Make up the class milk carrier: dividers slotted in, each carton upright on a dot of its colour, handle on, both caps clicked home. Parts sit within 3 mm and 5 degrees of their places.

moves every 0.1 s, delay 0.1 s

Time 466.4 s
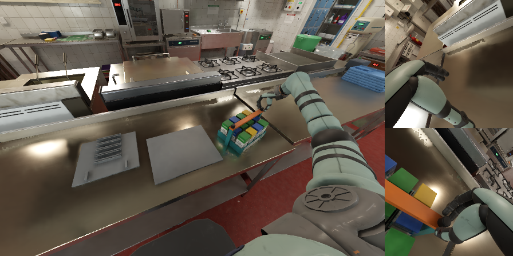C545 R598603397504600493457508590023t512522604i518557605m503557604e603571309 L346557270500600500589500454080t513510603i518411604m503410605e376525186 E478541

R500497498
R500492498
R500488498
R502487498
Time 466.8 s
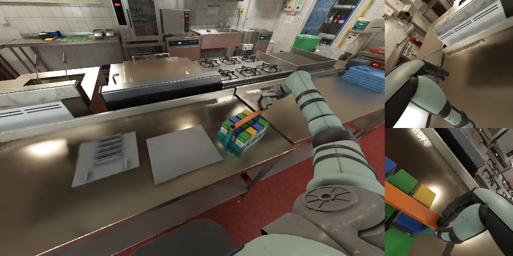C545 R598601396504600492457508590022t512521605i518556605m504556605e604570309 L346557270500600500589500454080t513510603i518411604m503410605e376525186 E478541

R504489496
R507493493
R508497492
R505499494
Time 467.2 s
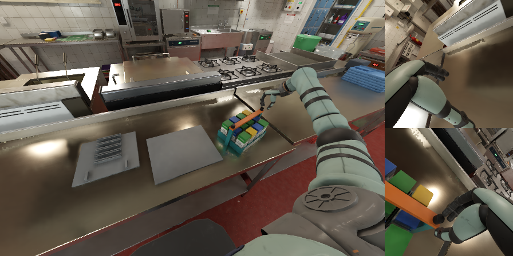C545 R600598395504600493457508590022t512521605i518556605m504556605e605568308 L346557270500600500589500454080t513510603i518411604m503410605e376525186 E478541

R502499497
hold
hold
hold
R500500499
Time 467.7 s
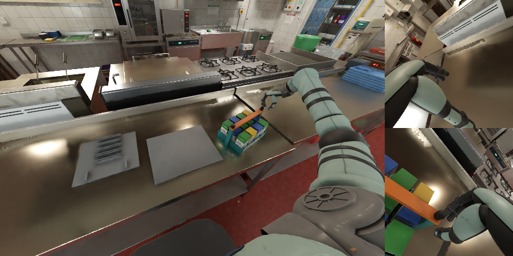C545 R601598394504600493457508590022t512521605i518556605m504556605e606568307 L346557270500600500589500454080t513510603i518411604m503410605e376525186 E478541

R500501500
R500502500
R500503499
R500505499i500501500
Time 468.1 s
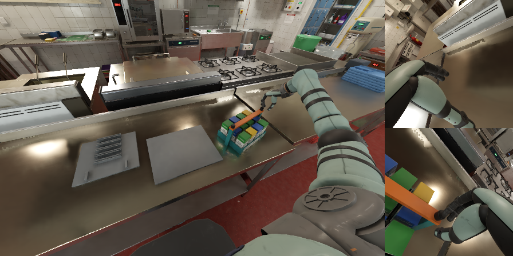C545 R601599394504600493457508590022t512521605i517555605m504556605e606569307 L346557270500600500589500454080t513510603i518411604m503410605e376525186 E478541

R501507499
R501509499
R501510499i501504501
R502512499
